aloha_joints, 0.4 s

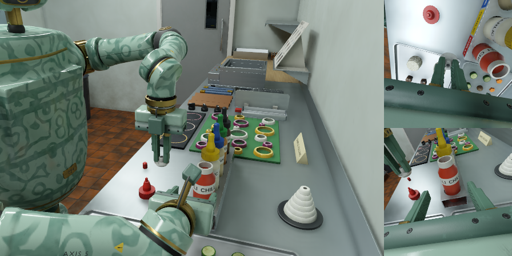R joints 85 44 -97 74 -33 65 -115, 551 -118 1023, -1 95 -30, 100 0 -1, 72. L joints 109 7 -98 88 134 -101 24, 447 -29 1051, -1 -1 -100, 100 5 -1, 13. Torso joints 341. Base. Camera 666 -598 1387, -23 89 -39, 97 26 2
[1.902, 0.120, -1.711, 1.540, 2.339, -1.756, 0.415, 0.12, 1.488, 0.764, -1.687, 1.299, -0.571, 1.143, -2.015, 0.65, 0.341, 0.000, 0.000, 0.000]

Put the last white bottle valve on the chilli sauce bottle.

[1.945, 0.016, -1.743, 1.153, 2.459, -1.843, 0.478, 0.08, 1.488, 0.764, -1.687, 1.298, -0.571, 1.144, -2.015, 0.65, 0.341, 0.000, 0.000, 0.000]
